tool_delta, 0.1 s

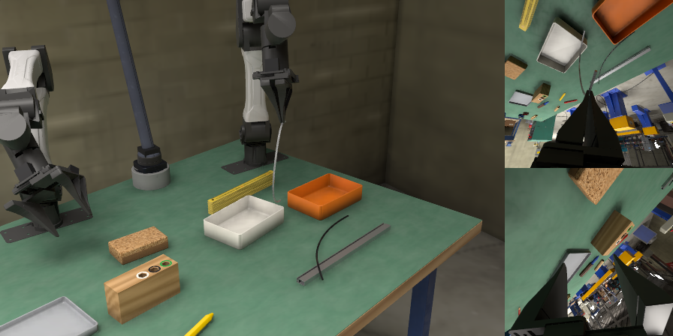R -360 534 995, 51 70 -51, 85 -50 16, 75. L 58 409 1229, 4 89 -45, 98 -13 -18, 2. Camera 649, -1 40 92, 100 2 0

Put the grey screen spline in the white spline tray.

L476465507508497522498
